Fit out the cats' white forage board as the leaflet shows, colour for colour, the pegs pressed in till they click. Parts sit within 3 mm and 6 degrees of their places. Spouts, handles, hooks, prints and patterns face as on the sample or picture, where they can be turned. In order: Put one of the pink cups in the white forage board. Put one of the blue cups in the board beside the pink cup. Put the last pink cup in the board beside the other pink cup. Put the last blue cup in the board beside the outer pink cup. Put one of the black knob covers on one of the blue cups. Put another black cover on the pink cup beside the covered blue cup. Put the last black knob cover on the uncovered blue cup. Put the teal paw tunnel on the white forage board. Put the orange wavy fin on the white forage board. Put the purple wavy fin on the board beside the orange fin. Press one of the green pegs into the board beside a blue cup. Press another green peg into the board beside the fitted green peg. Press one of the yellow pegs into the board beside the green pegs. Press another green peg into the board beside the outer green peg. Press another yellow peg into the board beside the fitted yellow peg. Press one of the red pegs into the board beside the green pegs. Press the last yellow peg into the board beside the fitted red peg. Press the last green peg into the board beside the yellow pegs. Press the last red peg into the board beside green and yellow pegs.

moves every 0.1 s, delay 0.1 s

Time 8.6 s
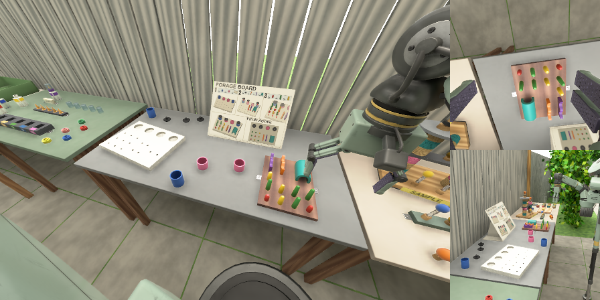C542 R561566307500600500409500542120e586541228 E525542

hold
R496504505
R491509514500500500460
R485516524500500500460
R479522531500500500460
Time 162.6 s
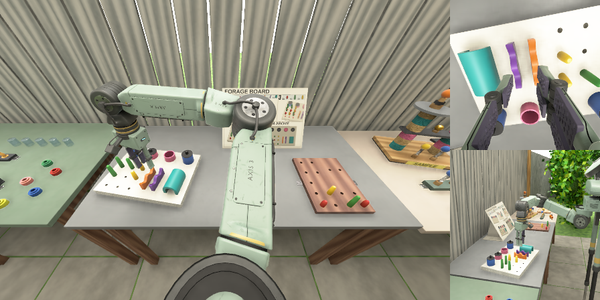C542 R428602350500600500406500533033e514548335 E500542

R554504491
R555504491
R554505492
R554505492
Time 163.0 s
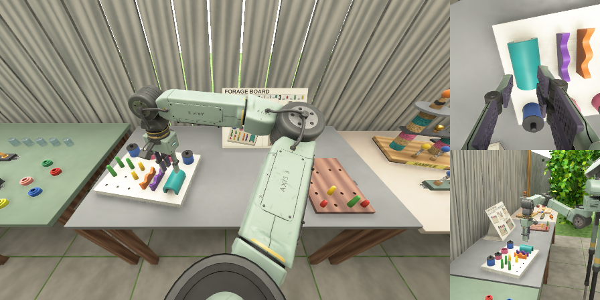C542 R452604346500600500406499533033e537549328 E500542

R554504491
R555504491
R555504491
R554504492
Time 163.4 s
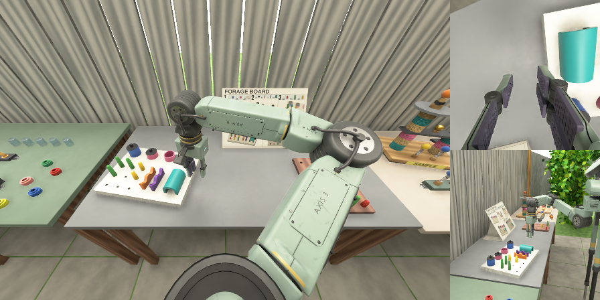C542 R476605343500600500406499533033e559553314 E500542

R554504492
R555504491e533510454
R554503491
R554503492
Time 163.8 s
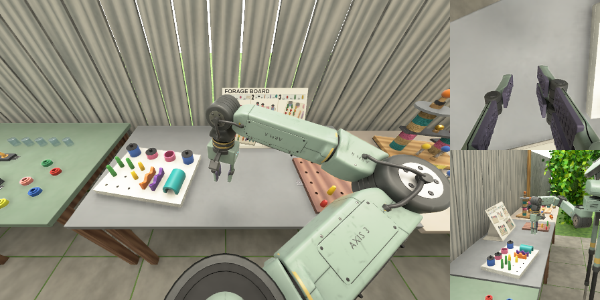C542 R500607339500600500406500533033e575558296 E500542

R554504492e521510453
R555504492e516497449
R555503491e512495449
R554503491e509503455
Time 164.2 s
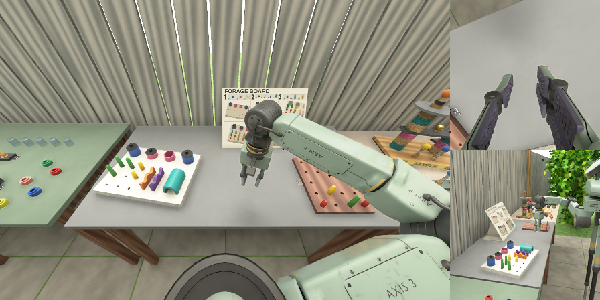C542 R524608336500600500406500533033e585561274 E500542

R554504492
R555504492e503500461
R553503492e500492462
R554503492e499496467
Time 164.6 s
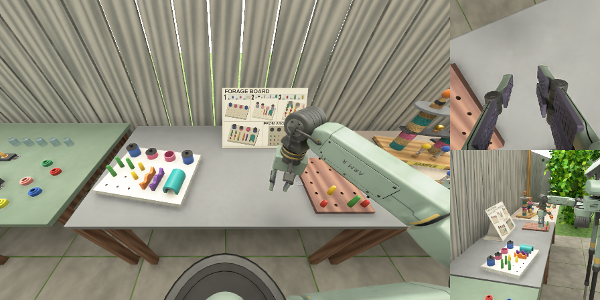C542 R548610332499600500406500533033e588563255 E500542

R554503492
R554504492
R552505492
R550507492
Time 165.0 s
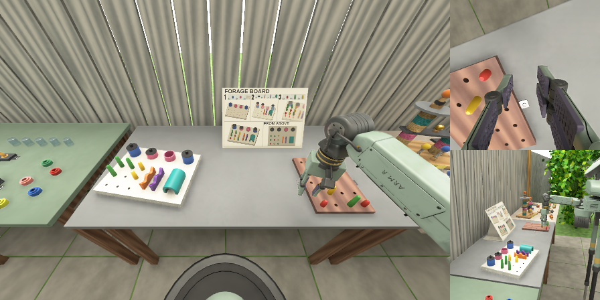C542 R572611329499600500406500533033e588564242 E500542

R541511494
R529514496
R515512498
R505506500
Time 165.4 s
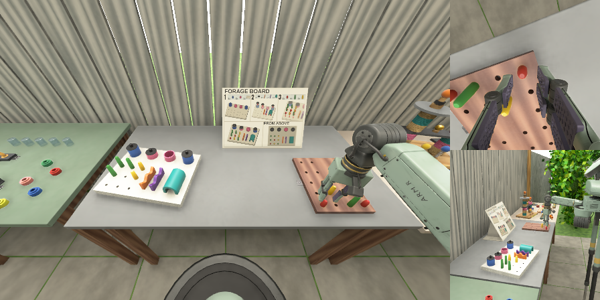C542 R588616326499600499406500533033e588567237 E500542

hold
hold
R499500500
R499507500
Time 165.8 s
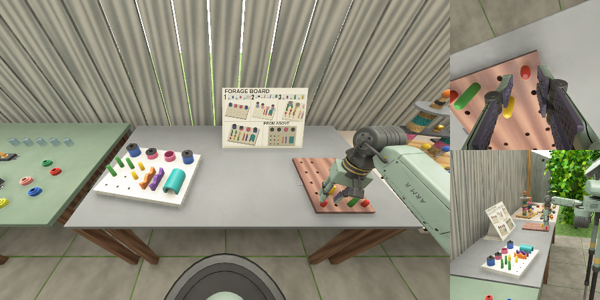C542 R588617327500600500406500533033e588568237 E500542

R499518500
R499523500
R500519500
R500512500501500500467
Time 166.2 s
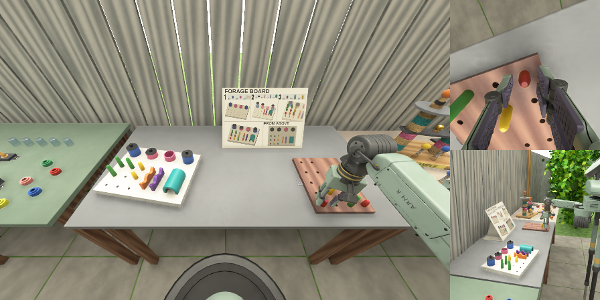C542 R588624327500600500406500533033e588571237 E500542

R500505500
R500501500
hold
hold
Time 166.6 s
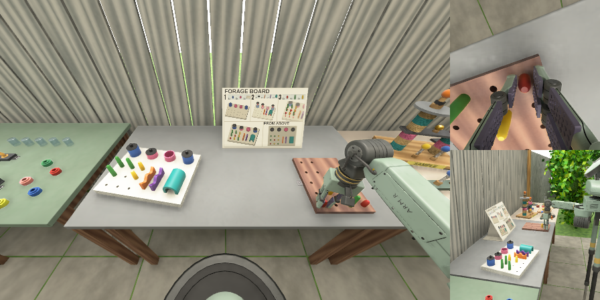C542 R588627327500600500406500533018e588573236 E500542

hold
R500500500
hold
hold
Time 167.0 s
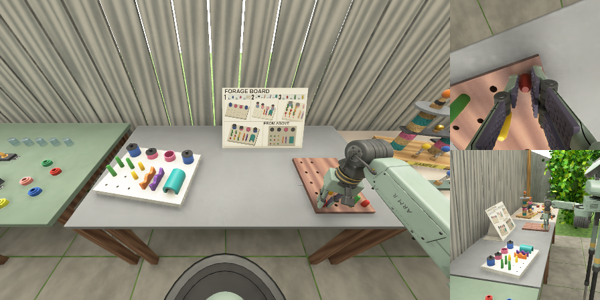C542 R588627327500600500406500533016e588573236 E500542

R500486500
R497472500
R484467502
R468471505
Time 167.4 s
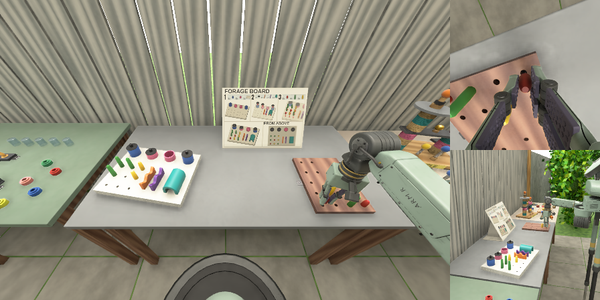C542 R586619327500600501406500533015e588570236 E500542

R456480507
R449490508
R447495509
R445496509
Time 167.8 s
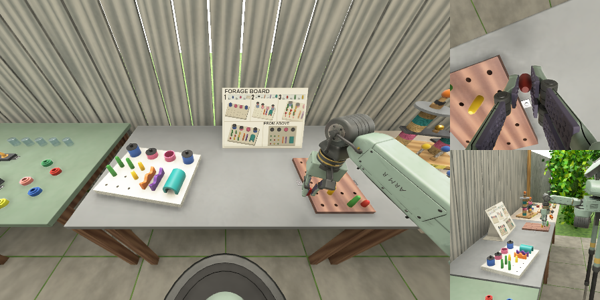C542 R566611330501600501406501533015e588564241 E500542

R446497509
R445497509
R444497509
R444496509
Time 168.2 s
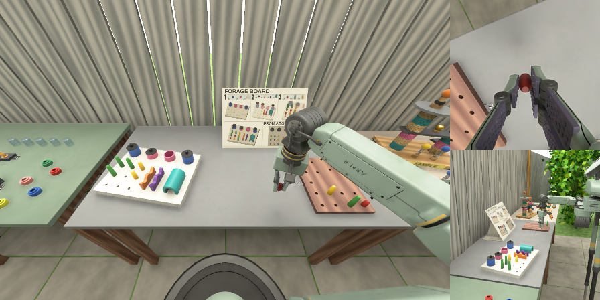C542 R543610333501600500406501533015e588560253 E500542

R445496509
R447497508
R446497509e485485544
R446497509e481484545
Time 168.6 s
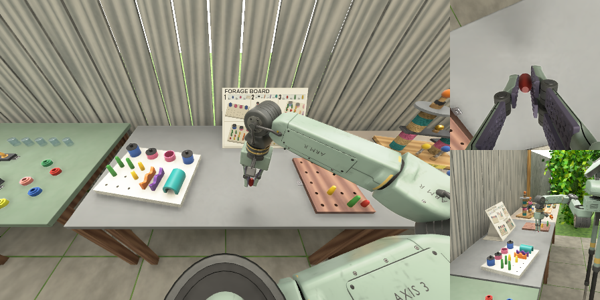C542 R518608336501600500406501533015e584554272 E500542

R445496509e478486546
R445496509e473487547
R446497509e470487544
R445497509e469499547
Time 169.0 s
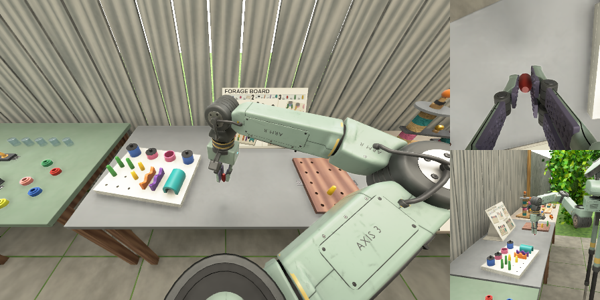C542 R494607340501600500406501533015e574547292 E500542

R445496509e466508549
R445497509
R446497509
R445496508
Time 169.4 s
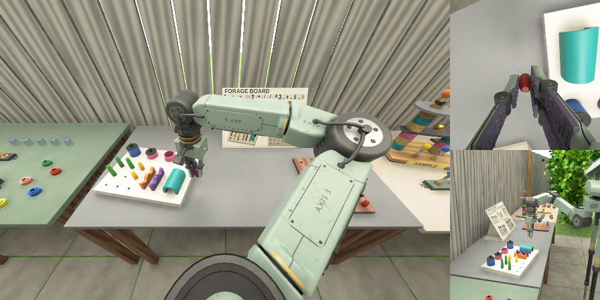C542 R470605344501600500406501533015e558547312 E500542

R446496508e455505534
R446497509e454513533
R445497509
R446497509
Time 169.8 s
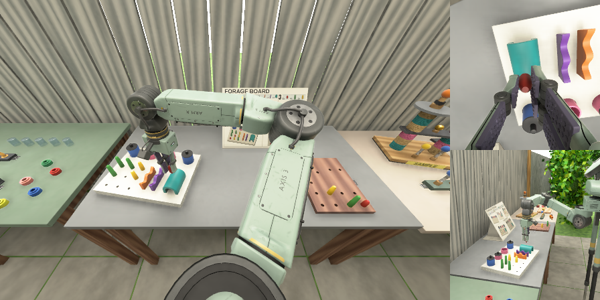C542 R446604347501600500406501533015e536548328 E500542

R446496509
R446496509
R445496509
R446497509
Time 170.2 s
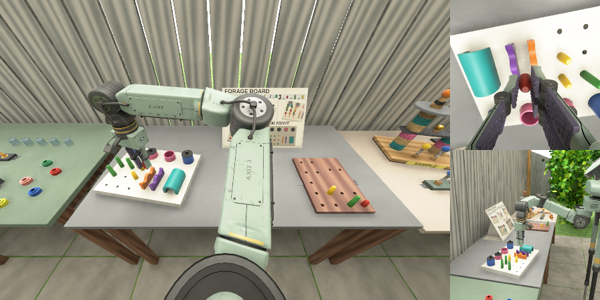C542 R421602350501600500406501533015e513548335 E500542

R447502509
R450510509
R460524508
R472535506
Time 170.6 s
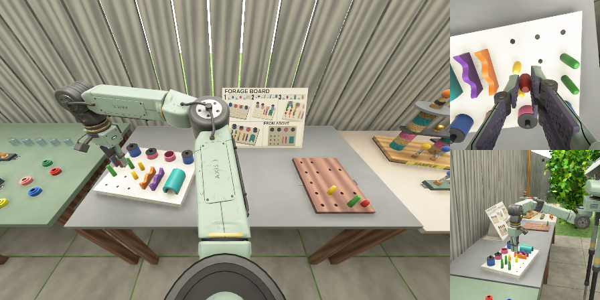C542 R399605353501600500406501533015e489550336 E500542

R485536504
R495529502
R500516501
hold
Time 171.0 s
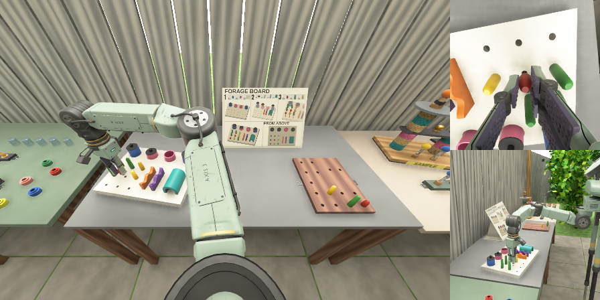C542 R393618354500600500406500533015e481557337 E500542

hold
hold
R501502500
R502505501
R502509501
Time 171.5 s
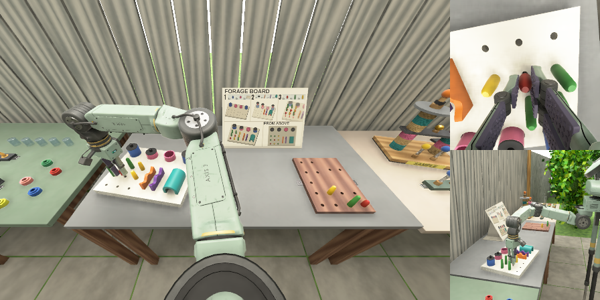C542 R393619355500600501406500533015e482558337 E500542

R501513500
R500516500
R501517500
R501516500
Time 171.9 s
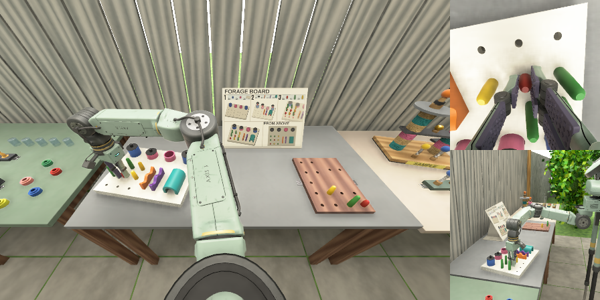C542 R393624355500600501406499533015e482560338 E500542

hold
R501507501
R501500501
R501499500
hold
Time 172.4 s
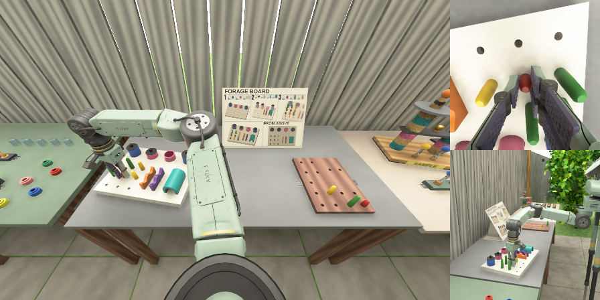C542 R393624355500600501406500533015e482560338 E500542

hold
R501499500499500500513
hold
hold
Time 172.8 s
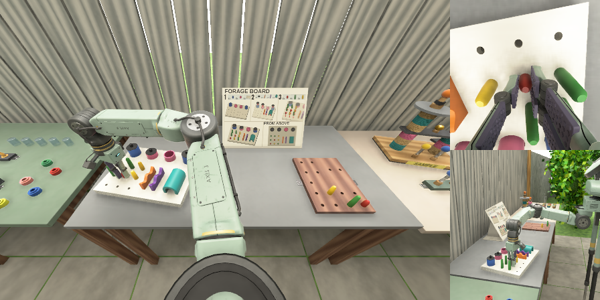C542 R393624355500600500406500533017e482560338 E500542

R500499501
hold
hold
R500493499
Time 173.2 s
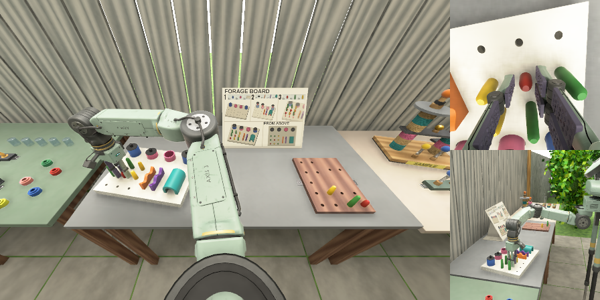C542 R393623355500600500406500533028e482560338 E500542

R500480500
R504467500
R511459499
R525463498500500500504
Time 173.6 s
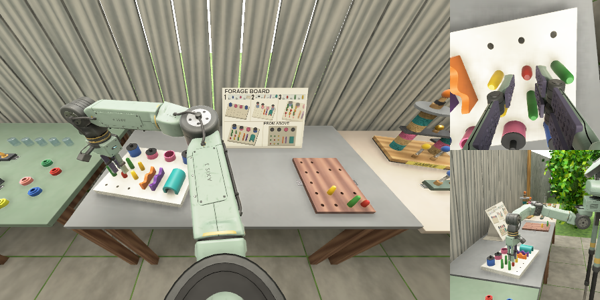C542 R395613355500600500406500533028e483556337 E500542

R540476496
R550489495
R554497496
R553501496
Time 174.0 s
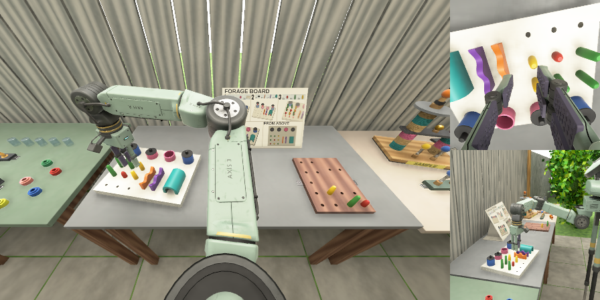C542 R412604353499600500406499533032e499550337 E500542

R554502495
R553502495
R554502495
R554503495
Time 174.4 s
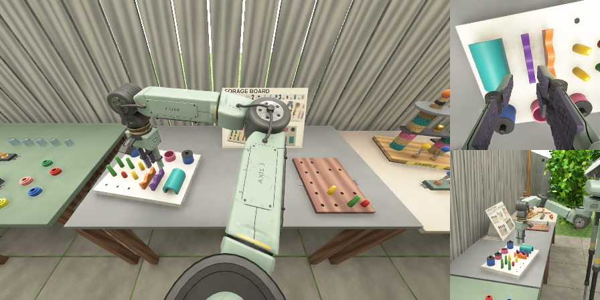C542 R436604352499600500406499533032e522549334 E500542

R555503495
R554502496
R554501496
R555502495
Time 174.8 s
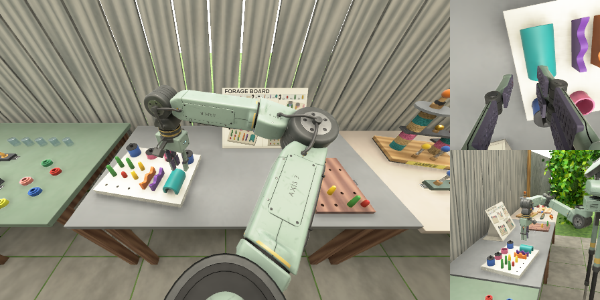C542 R460605350499600500406499533032e544551325 E500542

R554502495e541504467
R554502495500500499500
R554502495
R554502496
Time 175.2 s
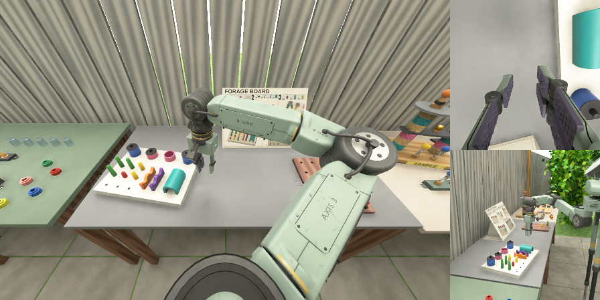C542 R483606348499600501406499533032e563553310 E500542

R554501496
R553501495
R554501495
R553502496
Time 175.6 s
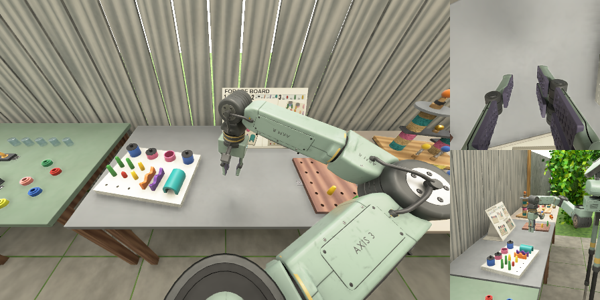C542 R507606346499600501406499533032e577558293 E500542

R553502496e516505461
R553501496e511490459
R553501495e509491460
R553501495
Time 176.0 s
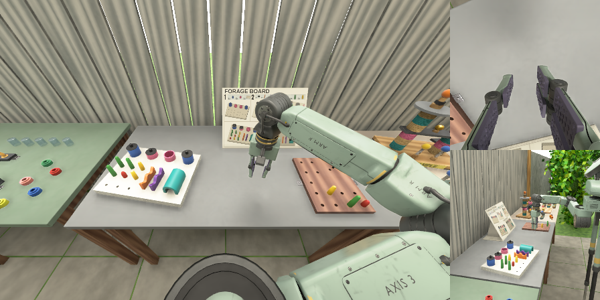C542 R531607344499600500406499533032e584560275 E500542

R552502496
R554501496
R553501496
R554501495
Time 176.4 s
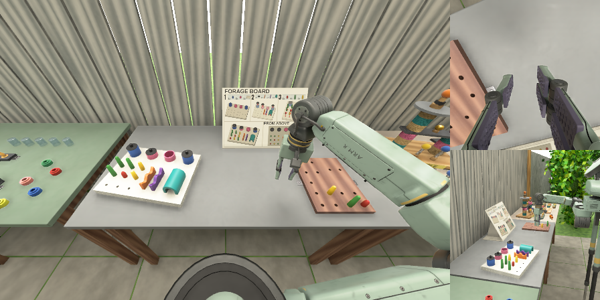C542 R555607343499600500406499533032e587562261 E500542

R553502495
R554502495
R554502496
R552503496
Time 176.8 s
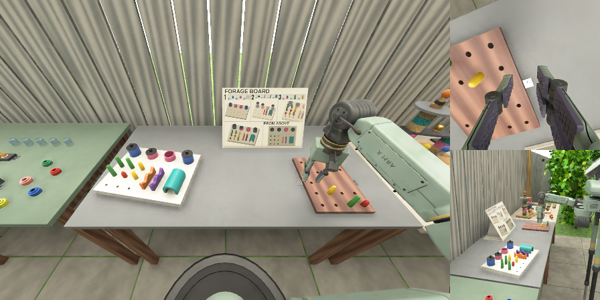C542 R578608341499600500406499533032e588565253 E500542

R549505496
R541509497
R527513498
R515512499
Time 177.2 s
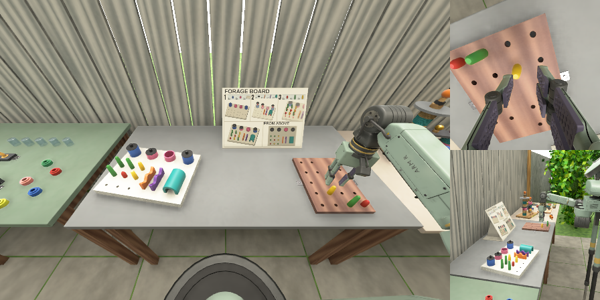C542 R598611339499600500406499533032e589567251 E500542

R505506500
hold
hold
R500511501
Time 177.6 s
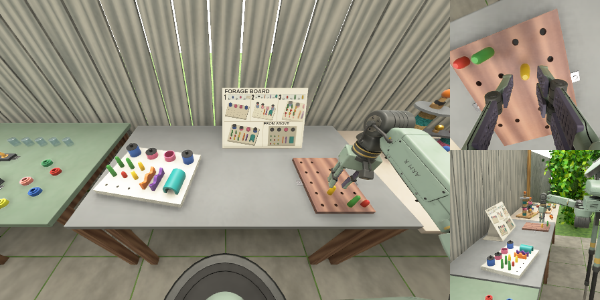C542 R600614339500600500406500533032e589568251 E500542

R500522501
R500525500
R500522500
R499517500
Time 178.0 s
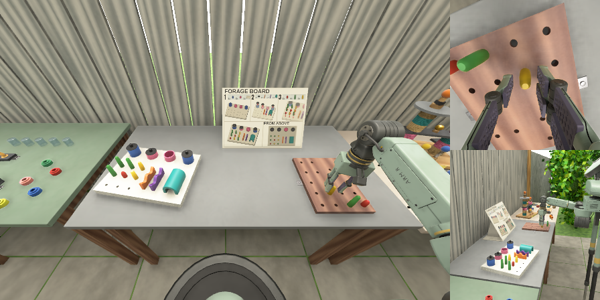C542 R600622339500600500406500533032e589572250 E500542

R499511500500500500467
R500506500
hold
hold
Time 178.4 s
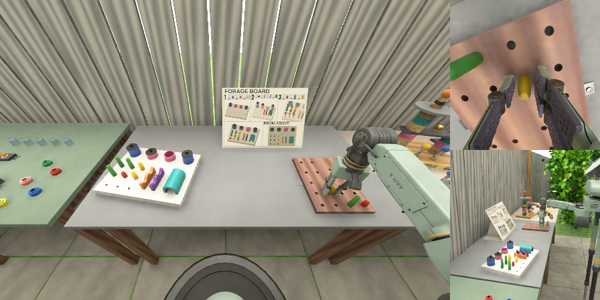C542 R600627339500600500406500533023e589575250 E500542

R500500500
hold
hold
hold
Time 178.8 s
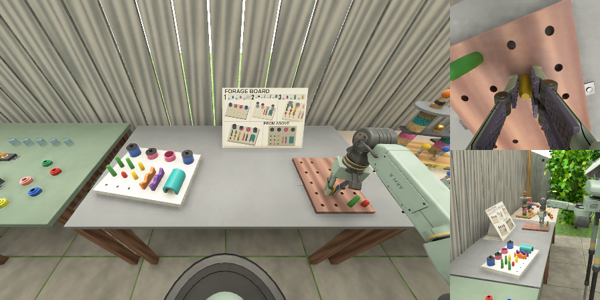C542 R600627339500600500406500533015e589575250 E500542

hold
R500486500
R498471500
R491460500
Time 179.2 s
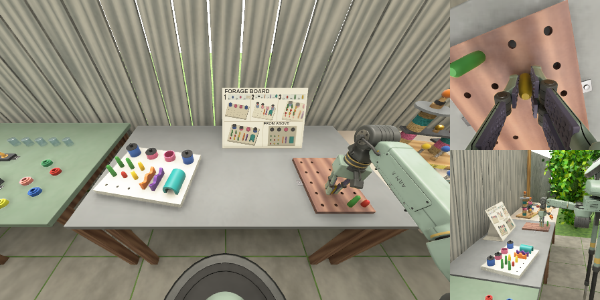C542 R600622339500600500406500533015e589574250 E500542

R481458501
R465468501
R452481501
R447492501e498486501
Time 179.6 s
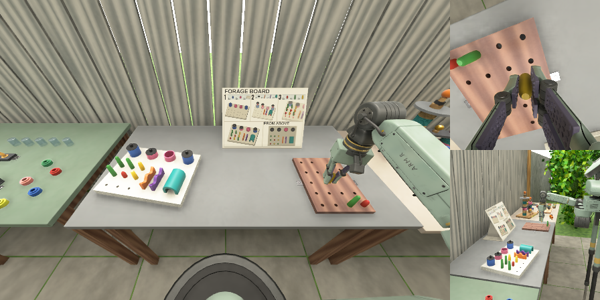C542 R589607339500600501406500533015e589565251 E500542

R445498502e496479504
R443501502e497484507
R442501501e498492513
R444501502e498493517
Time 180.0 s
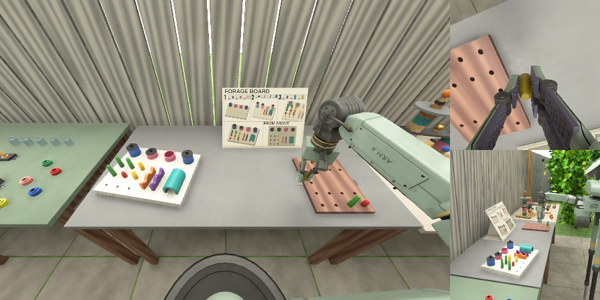C542 R564606340501600500406501533015e587558252 E500542

R445501502
R444500502
R444500501
R443500501
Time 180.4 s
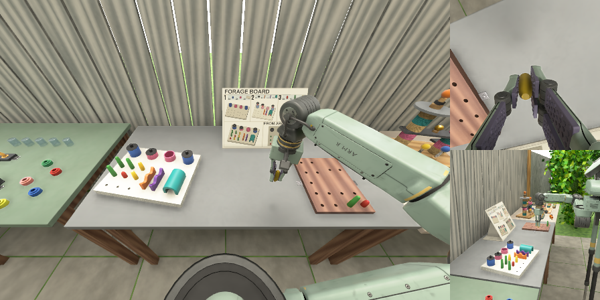C542 R540606340500600500406500533015e586555261 E500542

R444500502e491496536
R444500502e489497539
R444500502
R444500502
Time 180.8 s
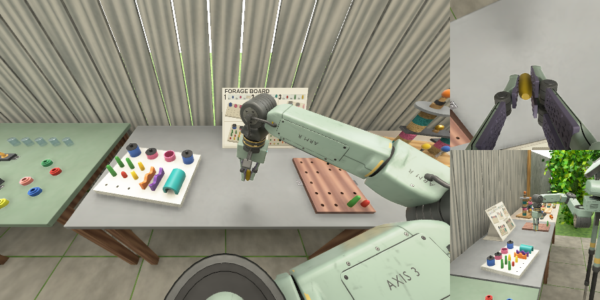C542 R516606341501600500406500533015e582551276 E500542

R444500501
R444500501
R445500502e471495544
R445500502e467497544
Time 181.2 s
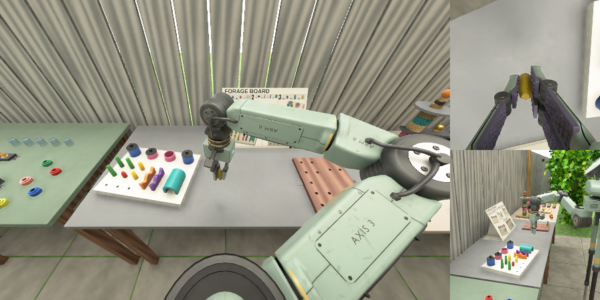C542 R491606341501600500406501533015e572546295 E500542

R445500502e465505545
R444499501e462510545
R444500502e458505540
R445500502
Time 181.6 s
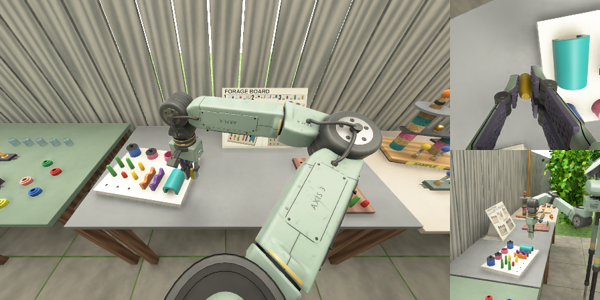C542 R466606341500600500406500533015e556548315 E500542

R446499501
R445499501
R445500502
R445500502
